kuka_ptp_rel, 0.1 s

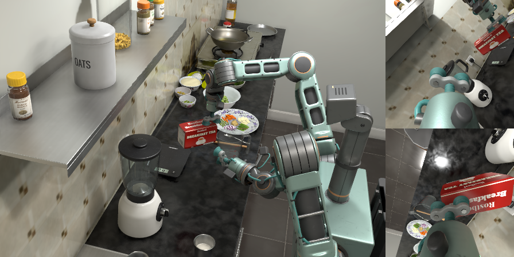R joints 158 31 22 93 68 -52 -2, 501 -391 333, 1 2 -100, 76 65 2, 0. L joints 159 -5 74 139 74 48 161, 416 -71 418, 86 -50 0, -22 -38 -90, 40. Torso joints 677. Camera 264 1067 1257, 17 -82 -55, -97 -25 6

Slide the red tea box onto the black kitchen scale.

R: PTP_REL {A1 -2.92, A2 0.66, A3 -1.23, A4 -3.50, A5 -0.72, A6 0.53, A7 1.05}
